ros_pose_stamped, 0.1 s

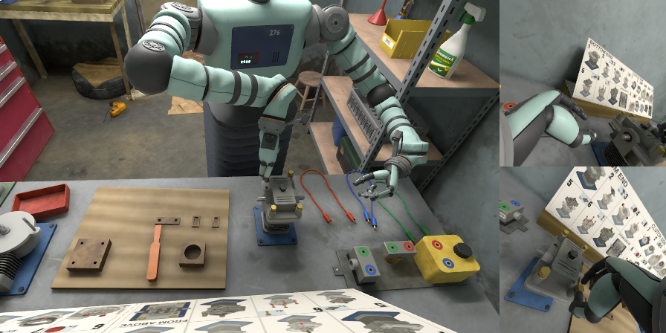R 440 -83 159, 0 0 -100, 85 -52 0, 8, tips 15 25 90, 15 54 92, 6 36 59. L 542 136 157, -20 -95 -26, -98 21 0, 12, tips 13 -22 104, 13 -56 105, 5 -37 62. Base. Camera 871 -292 678, -65 24 -72, 29 96 6
right_pose: {position: {x: 0.4398, y: -0.0826, z: 0.1588}, orientation: {x: -0.873, y: -0.488, z: 0.002, w: 0.000}}
right_gripper: {position: 0.0077}
right_thumb: {thumb_x: 0.0146, thumb_y: 0.0250, thumb_z: 0.0899}
right_index: {index_x: 0.0150, index_y: 0.0542, index_z: 0.0923}
right_middle: {middle_x: 0.0057, middle_y: 0.0363, middle_z: 0.0585}
left_pose: {position: {x: 0.5415, y: 0.1358, z: 0.1567}, orientation: {x: 0.499, y: -0.616, z: 0.384, w: 0.474}}
left_gripper: {position: 0.0116}
left_thumb: {thumb_x: 0.0127, thumb_y: -0.0223, thumb_z: 0.1042}
left_index: {index_x: 0.0129, index_y: -0.0564, index_z: 0.1053}
left_middle: {middle_x: 0.0055, middle_y: -0.0366, middle_z: 0.0624}
base: {forward: 0.0000, left: 0.0000, turn_left: 0.000}

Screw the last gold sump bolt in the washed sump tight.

right_pose: {position: {x: 0.4398, y: -0.0824, z: 0.1584}, orientation: {x: -0.806, y: -0.592, z: 0.003, w: 0.000}}
right_gripper: {position: 0.0078}
right_index: {index_x: 0.0147, index_y: 0.0544, index_z: 0.0914}
right_middle: {middle_x: 0.0057, middle_y: 0.0364, middle_z: 0.0613}
left_pose: {position: {x: 0.5415, y: 0.1364, z: 0.1566}, orientation: {x: 0.500, y: -0.616, z: 0.383, w: 0.474}}
left_gripper: {position: 0.0119}
left_thumb: {thumb_x: 0.0129, thumb_y: -0.0224, thumb_z: 0.1044}
left_index: {index_x: 0.0125, index_y: -0.0560, index_z: 0.1051}
left_middle: {middle_x: 0.0054, middle_y: -0.0366, middle_z: 0.0626}
base: {forward: 0.0001, left: 0.0001, turn_left: 0.000}
